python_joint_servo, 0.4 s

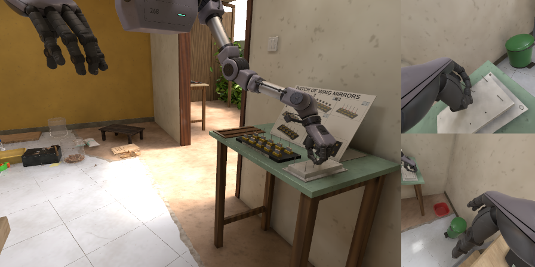R joints -24 96 92 -51 38 142, 455 -448 375, -8 16 -98, 93 37 -1, 96, tips 15 -12 123, 26 105 124, 5 106 125, -16 106 122, -40 102 103. L joints 26 3 51 22 -44 -33, 601 255 33, 0 0 -100, -93 36 -1, 0, tips 15 -41 108, 21 -52 110, 5 -44 64, -12 -42 56, -27 -39 52. Torso joints 630. Base. Camera 914 -556 384, -72 62 -30, 65 76 1
right.servo_j([-0.427, 1.679, 1.605, -0.894, 0.655, 2.477])
right.gripper.move(0.096)
right.move_thumb(0.015, -0.012, 0.123)
right.move_index(0.026, 0.105, 0.124)
right.move_middle(0.005, 0.106, 0.125)
right.move_ring(-0.016, 0.106, 0.122)
right.move_little(-0.040, 0.102, 0.103)
left.servo_j([0.459, 0.046, 0.896, 0.389, -0.775, -0.578])
left.gripper.move(0.000)
left.move_thumb(0.015, -0.041, 0.108)
left.move_index(0.021, -0.052, 0.110)
left.move_middle(0.005, -0.044, 0.064)
left.move_ring(-0.012, -0.042, 0.056)
left.move_little(-0.027, -0.039, 0.052)
torso.move(0.630)
base.move(0.000, 0.000, 0.000)

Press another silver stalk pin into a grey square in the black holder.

right.servo_j([-0.428, 1.679, 1.605, -0.893, 0.654, 2.477])
left.servo_j([0.452, 0.046, 0.933, 0.373, -0.809, -0.558])
left.move_thumb(0.017, -0.048, 0.105)
left.move_index(0.020, -0.042, 0.103)
left.move_middle(0.005, -0.045, 0.062)
left.move_ring(-0.012, -0.043, 0.056)
left.move_little(-0.028, -0.040, 0.050)
